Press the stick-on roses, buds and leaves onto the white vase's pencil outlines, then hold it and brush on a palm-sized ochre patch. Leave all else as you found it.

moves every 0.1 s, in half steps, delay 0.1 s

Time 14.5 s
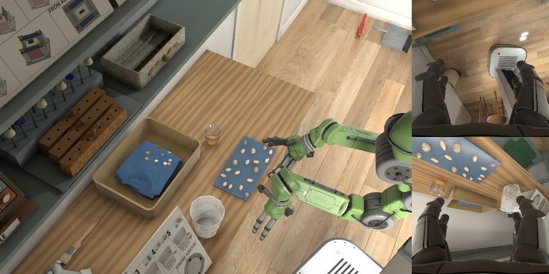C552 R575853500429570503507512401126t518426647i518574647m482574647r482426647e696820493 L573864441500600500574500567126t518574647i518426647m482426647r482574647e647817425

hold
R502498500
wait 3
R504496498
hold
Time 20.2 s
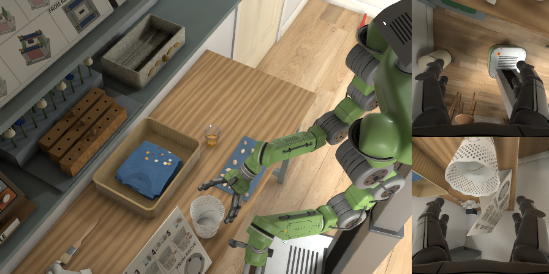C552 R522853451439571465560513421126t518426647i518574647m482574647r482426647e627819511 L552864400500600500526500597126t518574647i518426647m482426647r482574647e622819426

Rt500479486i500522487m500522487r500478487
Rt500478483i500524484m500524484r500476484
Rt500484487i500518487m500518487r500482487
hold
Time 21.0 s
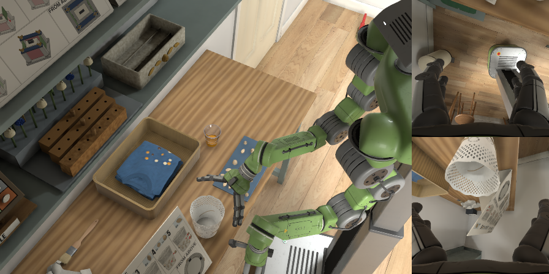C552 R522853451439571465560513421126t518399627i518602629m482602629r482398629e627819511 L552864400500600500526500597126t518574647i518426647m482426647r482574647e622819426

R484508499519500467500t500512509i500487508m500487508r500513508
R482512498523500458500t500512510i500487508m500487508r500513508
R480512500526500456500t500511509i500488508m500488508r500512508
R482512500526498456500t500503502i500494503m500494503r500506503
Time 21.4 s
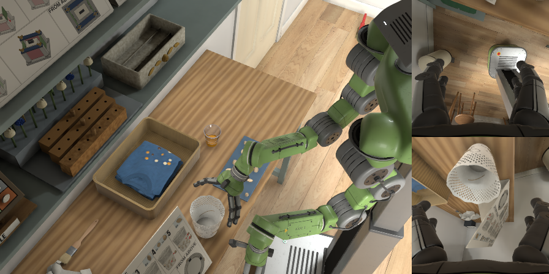C552 R520856451458588476563509423126t518411637i518589637m482589637r482411637e610811502 L552864400500600500526500597126t518574647i518426647m482426647r482574647e622819426

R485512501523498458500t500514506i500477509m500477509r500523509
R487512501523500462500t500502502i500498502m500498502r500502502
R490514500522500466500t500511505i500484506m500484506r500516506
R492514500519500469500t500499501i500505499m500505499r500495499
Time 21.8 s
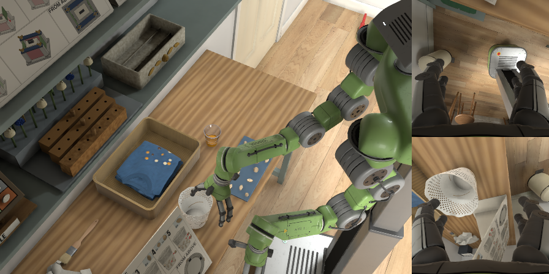C552 R517860452485598491565503424126t518420643i518577644m482577644r482423644e592799493 L552864400500600500526500596126t518574647i518426647m482426647r482574647e623819426

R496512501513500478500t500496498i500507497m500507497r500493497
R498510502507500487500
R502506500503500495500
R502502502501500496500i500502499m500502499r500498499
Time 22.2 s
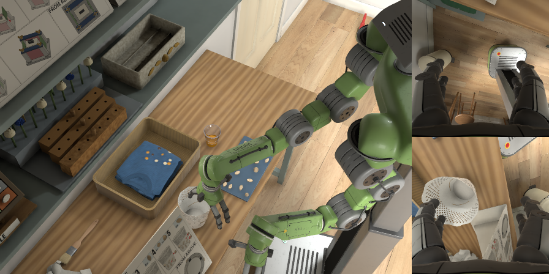C552 R515863451499600500565500424126t518417641i518582642m482582642r482418642e584792488 L552864400500600500526500597126t518574647i518426647m482426647r482574647e623819427

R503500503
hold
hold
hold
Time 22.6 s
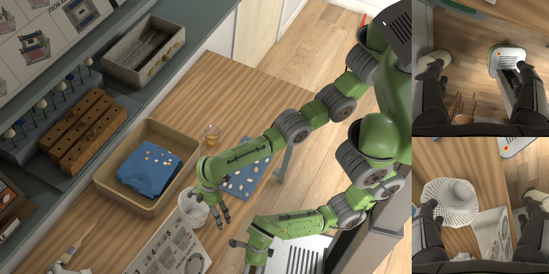C552 R516863452501600500565500424126t518417641i518583641m482583641r482417641e583791488 L552864400500600500526500597126t518574647i518426647m482426647r482574647e623819427

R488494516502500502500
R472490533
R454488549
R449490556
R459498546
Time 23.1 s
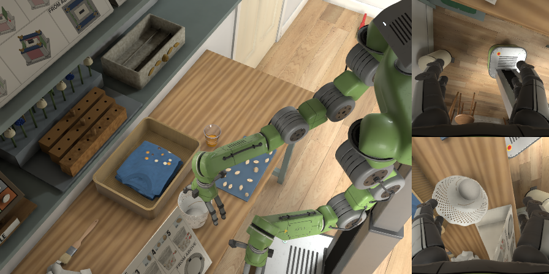C552 R510862457500600501565501424126t518417641i518583641m482583641r482417641e580789490 L552864400500600500526500597126t518574647i518426647m482426647r482574647e623819426

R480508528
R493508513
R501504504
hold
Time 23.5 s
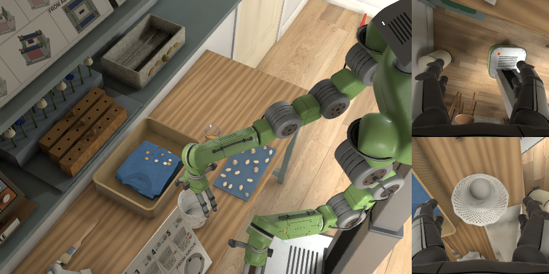C552 R504863464500600501565500424126t518417641i518583641m482583641r482417641e575787492 L552864400500600500526500596126t518574647i518426647m482426647r482574647e623819427

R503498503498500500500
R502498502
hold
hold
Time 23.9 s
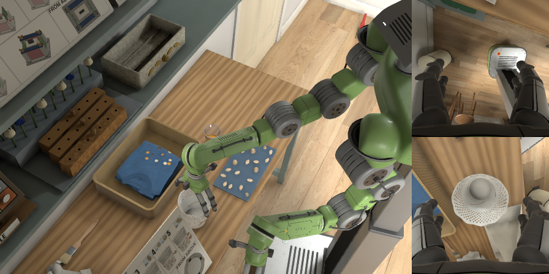C552 R504863464500600500565500424126t518417641i518583641m482583641r482417641e575786492 L552864400500600500526500597126t518574647i518426647m482426647r482574647e623819427

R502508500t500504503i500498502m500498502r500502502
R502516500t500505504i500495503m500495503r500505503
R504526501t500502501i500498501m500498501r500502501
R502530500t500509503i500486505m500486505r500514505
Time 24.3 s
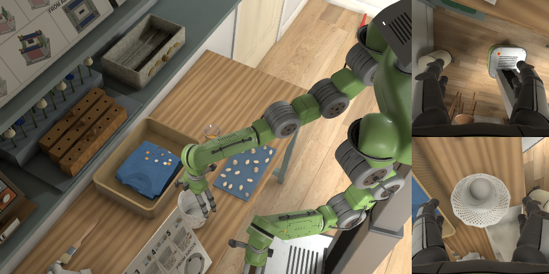C552 R504865464500600500565500424126t518420643i518581643m482581643r482419643e574786492 L552864400500600500526500596126t518574647i518426647m482426647r482574647e623819427

R504532501t500501500i500498501m500498501r500502501
R502528500t500505502i500490504m500490504r500510504
R503522503t500497500i500504499m500504499r500496499
R502514502
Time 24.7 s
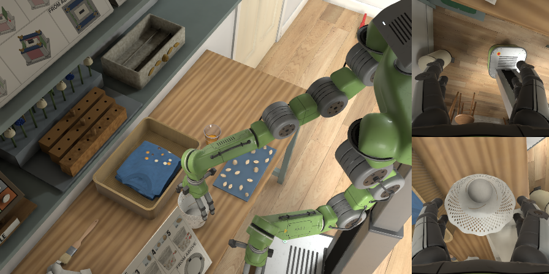C552 R504871463500600500565500424126t518424645i518574646m482574646r482426646e572786491 L552864400500600500526500597126t518574647i518426647m482426647r482574647e623819427

Rt500497499
R504500501
hold
hold
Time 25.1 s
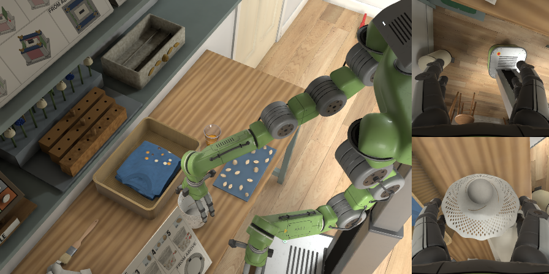C552 R504874464500600500565500424126t518422645i518577645m482577645r482423645e572786491 L552864400500600500526500597126t518574647i518426647m482426647r482574647e623819427

Rt500507502i500497501m500497501r500503501
R503496503t500510502i500495502m500495502r500505502
hold
R503498503t500502500i500496501m500496501r500504501
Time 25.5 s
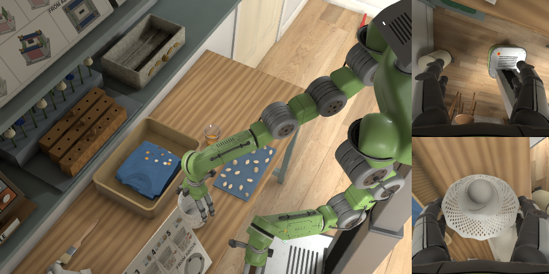C552 R504873464500600500565500424126t518431647i518574646m482574646r482426646e572786491 L552864400500600500526500597126t518574647i518426647m482426647r482574647e623819427

Rt500502500i500494500m500494500r500506500
Rt500502500i500495500m500495500r500505500
R502498500t500503500i500495500m500495500r500505500
Rt500503500i500499500m500501500r500505500
Rt500502502i500493502m500493502r500507502
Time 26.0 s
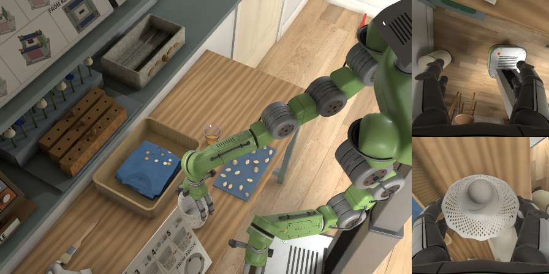C552 R504873463500600500565500424118t518433646i518568646m482568646r482433646e572786491 L552864400500600500526500597126t518574647i518426647m482426647r482574647e623819427

Rt500513504i500476504m500476504r500522504
R503496503t500524504i500460503m500458503r500536503
R503494503t500529503i500457501m500456501r500541501
R503486503m500459501
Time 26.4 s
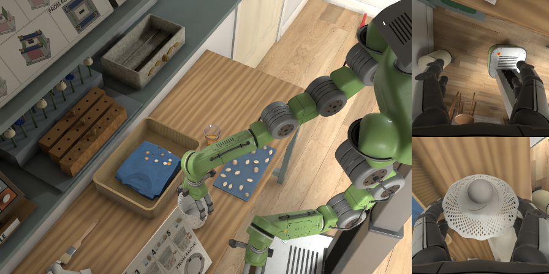C552 R504873464500600500565500424113t519435648i518564647m482564647r482437647e572786491 L552864400500600500526500597126t518574647i518426647m482426647r482574647e623819427

R504478501m500458501
R504472501i500458501
R504472501
R503480503
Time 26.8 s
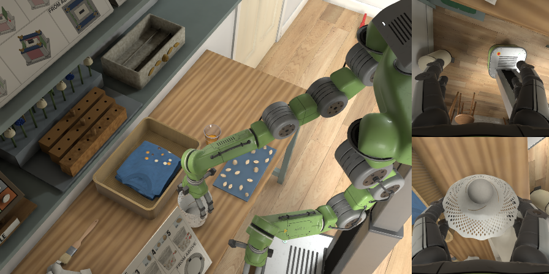C552 R504870464500600500565500424112t519436647i518564647m482564647r482438647e573787492 L552864400500600500526500597126t518574647i518426647m482426647r482574647e623819427

hold
R504496501
hold
hold
R503482513488516497500
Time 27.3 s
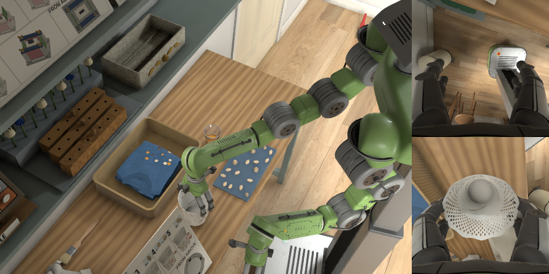C552 R504868464500600500565500424112t519435647i518564647m482564647r482438647e574787492 L552864400500600500526500597126t518574647i518426647m482426647r482574647e623819427

R504466528475532493500
R507448553461550490500
R509436570455562490500
R512428586451568491500
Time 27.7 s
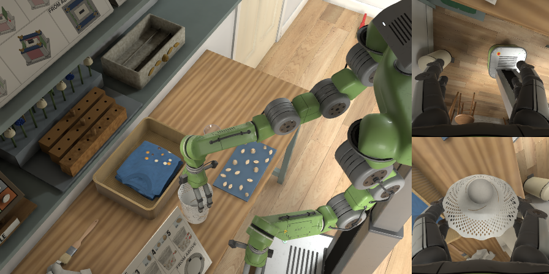C552 R504862468503599485549485414112t519435647i518564647m482564647r482438647e576789500 L552864400500600500526500597126t518574647i518426647m482426647r482574647e623819427

R512424597448568495500e561532589
R512426605447568499500e572532583
R513430611449568501500e578530574
R513438619448568505500
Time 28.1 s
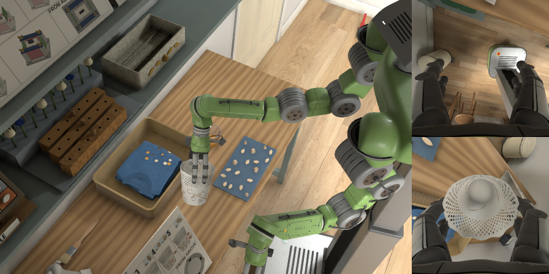C552 R506846488487585449500449414112t519435647i518564647m482564647r482438647e593797521 L552864400500600500526500597126t518574647i518426647m482426647r482574647e623818427

R512450623447566509500
R514464626446564511500
R513476621448562511500
R510480596459550508500
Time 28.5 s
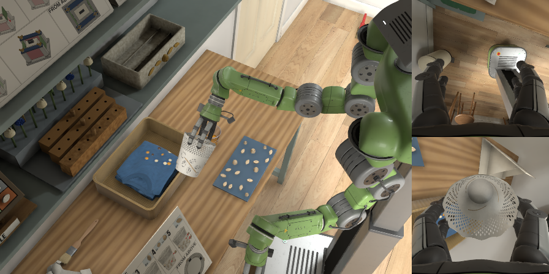C552 R507836513455561435471421446112t519435647i518564647m482564647r482438647e610804530 L552864400500600500526500597126t518574647i518426647m482426647r482574647e623819427

R509482563471534504500
R504488529485518503500
R502496509
hold
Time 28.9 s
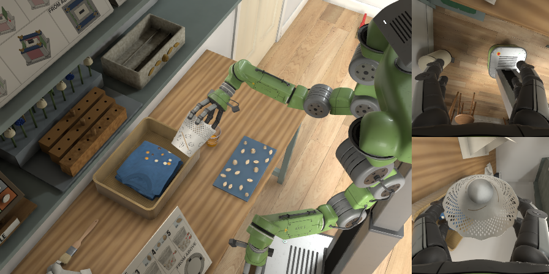C552 R508833525439548437464412468112t519435647i518564647m482564647r482438647e615805531 L552864400500600500526500597126t518574647i518426647m482426647r482574647e622819426

hold
hold
hold
B503497496
B510488484
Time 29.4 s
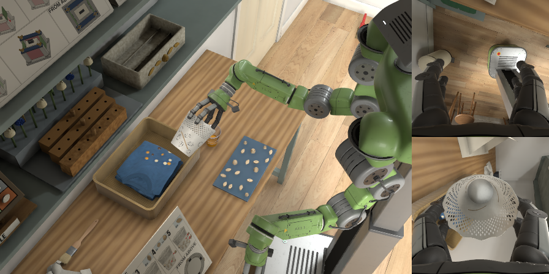C552 R507833524439548437464412468112t519435647i518564647m482564647r482438647e615805531 L552864400500600500526500596126t518574647i518426647m482426647r482574647e623819426

B519475468
B528463453
B533455445
B535453442
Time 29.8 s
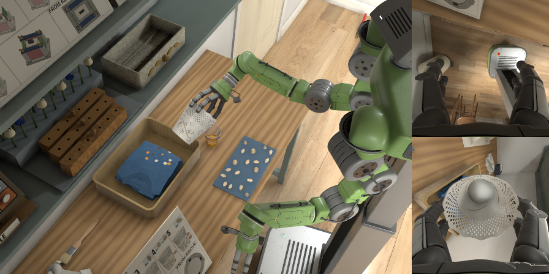C552 R509832543434548442462413470112t519435647i518564647m482564647r482438647e616805543 L544864416500600501534499594126t518574647i518426647m482426647r482574647e616819438

B532457446
B526466457
B516478473
B506492489
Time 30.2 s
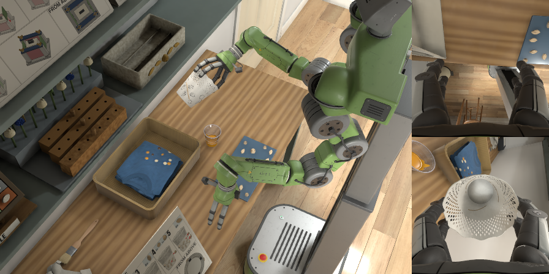C552 R515834591426548452457412478112t519435647i518564647m482564647r482438647e622805569 L529864459500600499548501588126t518574647i518426647m482426647r482574647e604819467

hold
R499494486500500500500
hold
hold
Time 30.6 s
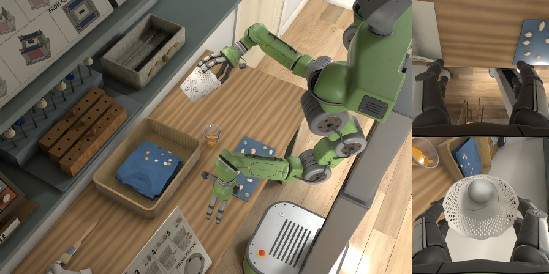C552 R516832589426548454458412477112t519435647i518564647m482564647r482438647e622805569 L529864457500600500549500587126t518574647i518426647m482426647r482574647e603819467

hold
R504502510
hold
hold
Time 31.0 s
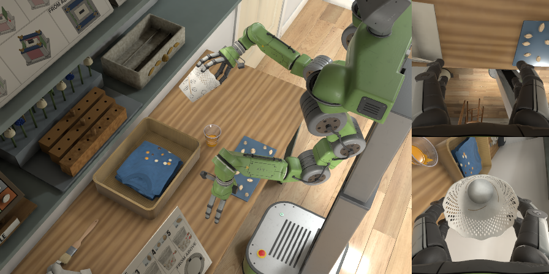C552 R515833591426548453457412479112t519435647i518564647m482564647r482438647e621805570 L528864460500600499549500587126t518574647i518426647m482426647r482574647e603819467

hold
hold
E488500
Rt499526503i501458501m501458501r501539501 E462500
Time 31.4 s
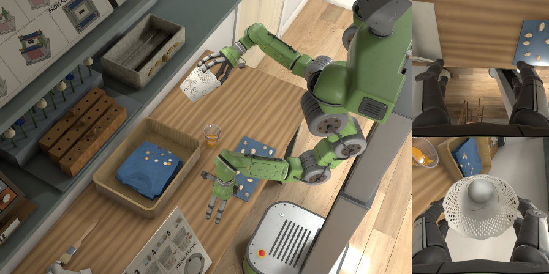C552 R516833590426548453457412478112t519435647i518564647m482564647r482438647e621805570 L529864458500600500549500587126t518574647i518426647m482426647r482574647e603819467

Ri501458501m501458501r501539501 E427500
Ri501458501m501458501r501539501 E397500
Ri501458501m501458501r501539501 E382500
Ri501458501m501458501r501539501 E387500
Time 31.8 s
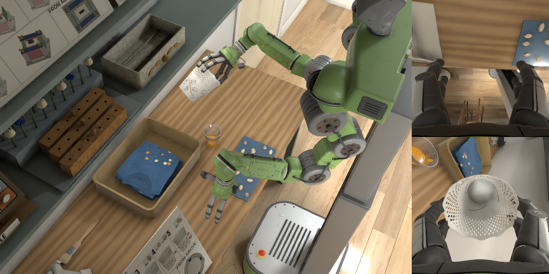C552 R516833590426548453457412478112t519435647i518564647m482564647r482438647e622805570 L528864459500600500549500587126t518574647i518426647m482426647r482574647e603819467

Ri501458501m501458501r501539501 E410500
Ri501458501m501458501r501539501
Ri501458501m501458501r501539501
Ri501458501m501458501r501539501
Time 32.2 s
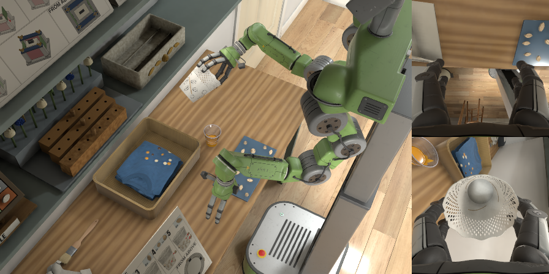C552 R516833590426548453457412478112t519435647i518564647m482564647r482438647e621805570 L529864459500600500549500587126t518574647i518426647m482426647r482574647e603819467

Ri501458501m501458501r501539501
Ri501458501m501458501r501539501
Ri501458501m501458501r501539501
Ri501458501m501458501r501539501
Ri501458501m501458501r501539501
Ri501458501m501458501r501539501
Ri501458501m501458501r501539501
Ri501458501m501458501r501539501
Ri501458501m501458501r501539501
Ri501458501m501458501r501539501
Ri501457501m501458501r501539501
Ri501457501m501458501r501539501
Ri501457501m501458501r501539501
R507500502497500500500i501458501m501458501r501539501 L501500507499504498500t500496500i500504500m500504500r500496500
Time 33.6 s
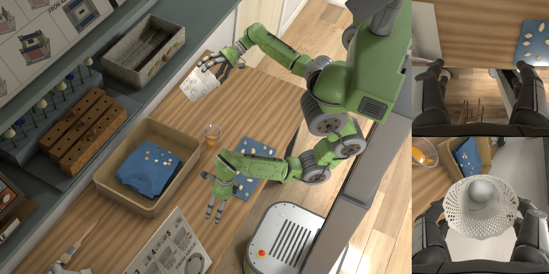C552 R516833590426548453457412478112t519435647i518564647m482564647r482438647e621805570 L528864459500600500549500587126t518574647i518426647m482426647r482574647e603819467

R521506506487502500500i501458501m501458501r501539501 L503506531496520493500t500490500i500510500m500510500r500490500
R540518510476506499500i501457501m501458501r501539501 L502518561493538485500t500488500i500512500m500512500r500488500
R561532516462510498500i501457501m501458501r501539501 L495536590494556474500t500490500i500511500m500511500r500489500
R576542522451512497500i501457501m501458501r501539501 L492548609493566467500t500493500i500511500m500511500r500489500
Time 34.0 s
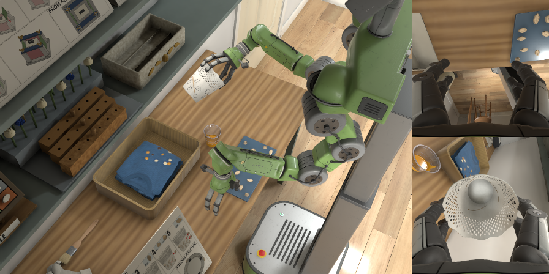C552 R521835592425543450456411489112t519435647i518564647m482564647r482438647e623806570 L529867467507600495564499577110t518563647i518437647m482437647r482563647e601818466

R583548524445512497500i501457501m501458501r501539501 L499554619494570468500t500495500i500511500m500511500r500489500
R583550524442512497500i501457501m501458501r501539501 L514554622495570475500t500495500i500511500m500511500r500489500
R583548524442514497500i501457501m501458501r501539501 L534550621496566485500t500494499i500511499m500511499r500489499
R585546523441514498500i501457501m501458501r501539501 L548542619498564494500t500493500i500511495m500511495r500489495
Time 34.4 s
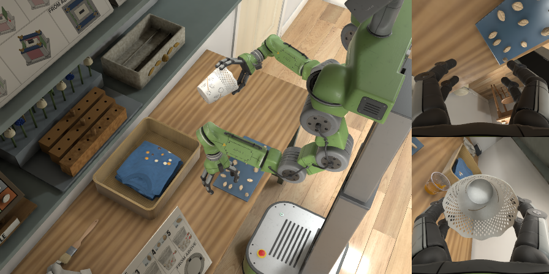C552 R537845597421524444455415528112t519435647i518564647m482564647r482438647e629809570 L530878491522596482591486538090t518555647i518450647m482450647r482550647e587818469

R586546521441514498500i501457501m501458501r501539501 L560536614497560503500t500492500i500512490m500512490r500488490
R586546521442512497500i501457501m501458501r501539501 L566530612499560508500t500491499i500513485m500513485r500487485
R583548521445512497500i501457501m501458501r501539501 L569526609499558514500t500491495i500511488m500511488r500489488
R581546521446512498500i501457501m501458501r501539501 L567522611497558515500t500491491i500510493m500510493r500490493
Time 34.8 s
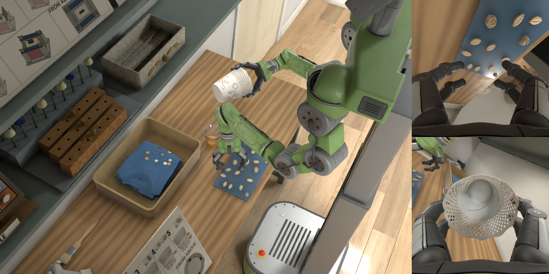C552 R556855602415501448458438567112t519435647i518564647m482564647r482438647e634813574 L543885517507595470599490492059t518543645i518469632m482469632r482531632e587821475

R575544518449512499500i501457501m501458501r501539501 L563522612499562517500t500491488i500503498m500503498r500497498
R565538515456510498500i501457501m501458501r501539501e515518527 L555524603500562516500t500489489i500505500m500505500r500495500e505502525
R547526510469506497500i501457501m501458501r501538501 L534530568501546510500t500490493
R529514504482502497500i501457501m501458501r501538501 L513532534501526504500t500492496
